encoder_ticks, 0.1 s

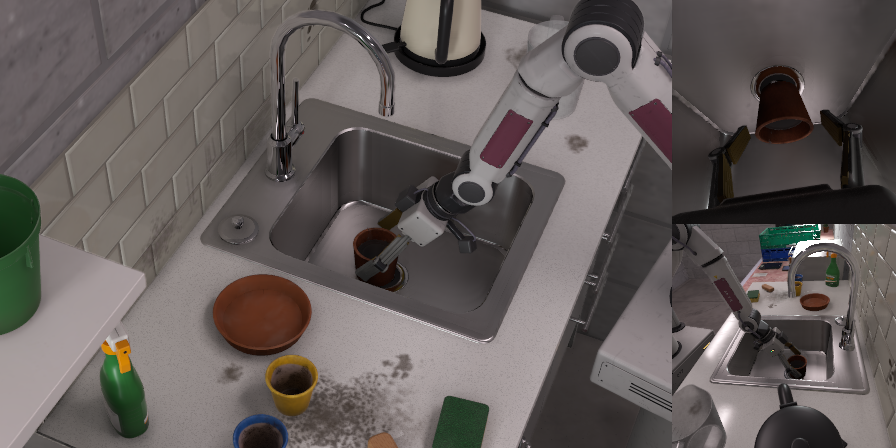R joints -15 39 122 0 -17 0, 582 151 803, 56 15 -81, -26 97 0, 117. Camera -102 1331 2241, 38 -59 -71, -83 -56 2
1877,2496,3440,2050,1852,2046,117

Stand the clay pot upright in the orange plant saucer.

1875,2521,3429,2053,1836,2045,117
